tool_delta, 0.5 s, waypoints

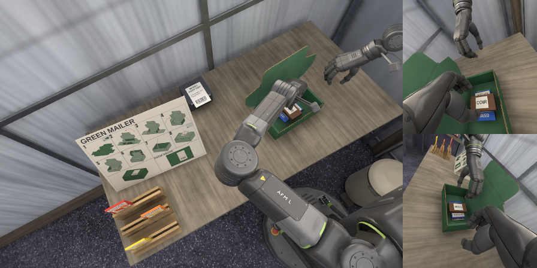R 434 847 555, -6 99 -9, -100 -6 5, 32, tips 15 23 125, 21 70 125, 4 70 125, -12 71 121, -27 72 109. L 271 860 488, 9 100 2, -60 7 -80, 53, tips 15 -12 125, 21 -81 125, 4 -81 125, -12 -82 122, -28 -77 109. Base. Camera 1008, -11 92 39, 99 11 0

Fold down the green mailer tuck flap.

R528525512501512542490t500502499i500499500m500497500r500499500l500499500 L497519438513509461477t500488500i500512500m500512500r500513500l500505500 B500500500
